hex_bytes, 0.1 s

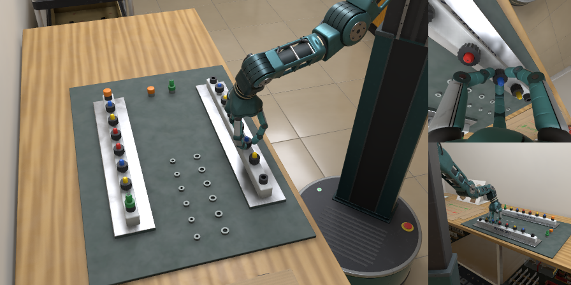R 90 864 998, 10 98 -15, 56 -18 -81, 23, tips 0 -19 152, 17 10 152, -18 10 152. Base. Camera 1804, 0 66 75, 100 0 0

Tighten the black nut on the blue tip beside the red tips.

8057FE8017D3779AB7F20800800800800800800800800800800800800
